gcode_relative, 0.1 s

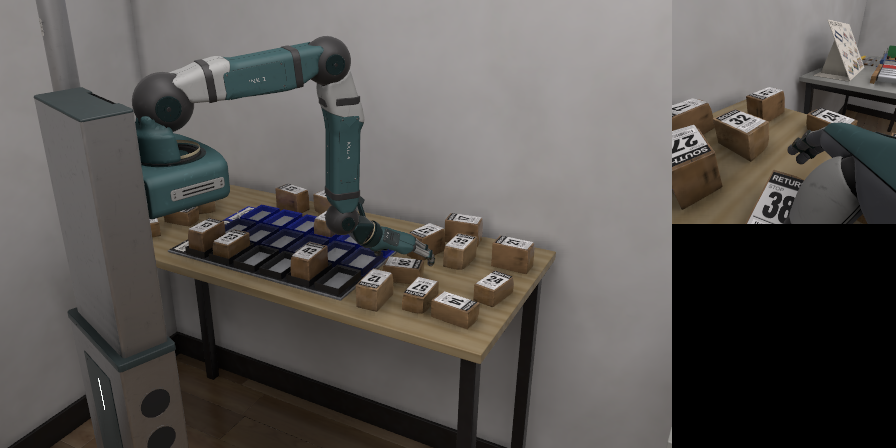R 589 -117 63, 53 35 -77, 55 -83 0, 96, tips 15 -20 119, 22 114 120, 4 114 121. Base. Camera -513 -1248 851, 57 72 -40, 78 -63 -3

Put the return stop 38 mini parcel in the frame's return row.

G91 G1 X0.1 Y-0.2 Z-1.9
M100 (thumb) 0.1 2.4 1.5
M100 (index) 0.0 -2.5 1.5
M100 (middle) -0.1 -2.2 1.7
